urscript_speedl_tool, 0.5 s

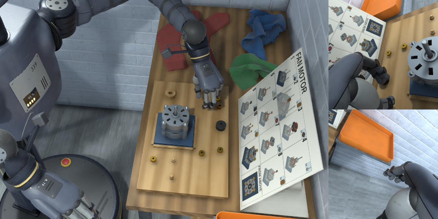R -197 771 353, 0 100 0, 92 0 -38, 96, tips 15 -12 123, 21 106 124, 4 106 125, -13 107 122, -28 104 102. L 122 942 805, 0 100 0, -46 0 89, 31, tips 15 -22 124, 24 -68 126, 6 -68 125, -10 -40 66, -21 -39 60. Camera 1049, 0 78 63, 100 0 0

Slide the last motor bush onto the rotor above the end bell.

speedl(in_tool([0.000, 0.000, 0.000, 0.00, 0.00, 0.00]), a=5) # right
rq_move(0) # right
set_thumb([0.000, 0.000, 0.000]) # right
set_index([0.000, 0.000, 0.000]) # right
set_middle([0.000, 0.000, 0.000]) # right
set_ring([0.000, 0.000, 0.000]) # right
set_little([0.000, 0.000, 0.000]) # right
speedl(in_tool([-0.116, 0.011, 0.052, -0.01, 0.01, -0.44]), a=5) # left
rq_move(196) # left
set_thumb([0.000, -0.006, 0.000]) # left
set_index([0.000, 0.000, 0.000]) # left
set_middle([0.000, -0.002, 0.001]) # left
set_ring([0.000, 0.000, 0.000]) # left
set_little([0.000, 0.000, 0.000]) # left
